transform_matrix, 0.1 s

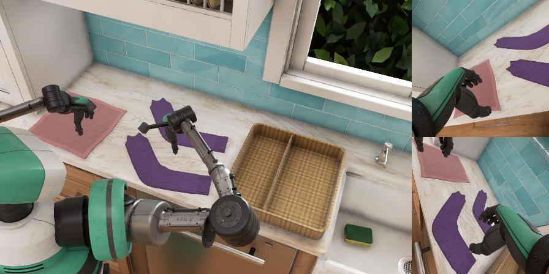R 366 -369 1089, 2 -3 -100, 99 15 1, 65, tips 15 7 124, 21 86 126, 4 88 125, -12 88 122, -27 92 108. L 497 -85 1068, 0 1 -100, -95 30 0, 65, tips 15 -7 124, 21 -86 125, 4 -88 125, -12 -88 122, -27 -92 108. Base. Camera -526 -341 2030, 69 -10 -72, -13 -99 2
right matrix: -0.149 0.989 0.015 0.366 0.988 0.149 -0.030 -0.369 -0.032 0.011 -0.999 1.089; gripper: 0.065; thumb: 0.015 0.007 0.124; index: 0.021 0.086 0.126; middle: 0.004 0.088 0.125; ring: -0.012 0.088 0.122; little: -0.027 0.092 0.108
left matrix: -0.299 -0.954 0.002 0.497 -0.954 0.299 0.006 -0.085 -0.006 0.000 -1.000 1.068; gripper: 0.065; thumb: 0.015 -0.007 0.124; index: 0.021 -0.086 0.125; middle: 0.004 -0.088 0.125; ring: -0.012 -0.088 0.122; little: -0.027 -0.092 0.108
base: 0.000 0.000 0.000

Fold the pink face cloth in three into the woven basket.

right matrix: -0.226 0.974 0.026 0.404 0.973 0.227 -0.046 -0.342 -0.050 0.015 -0.999 1.084; gripper: 0.049; thumb: 0.015 0.013 0.124; index: 0.021 0.077 0.126; middle: 0.004 0.077 0.125; ring: -0.012 0.078 0.122; little: -0.027 0.083 0.109
left matrix: -0.452 -0.892 -0.004 0.503 -0.892 0.452 -0.001 -0.076 0.003 0.003 -1.000 1.063; gripper: 0.050; thumb: 0.015 -0.013 0.124; index: 0.021 -0.080 0.125; middle: 0.004 -0.077 0.125; ring: -0.012 -0.077 0.122; little: -0.027 -0.080 0.109
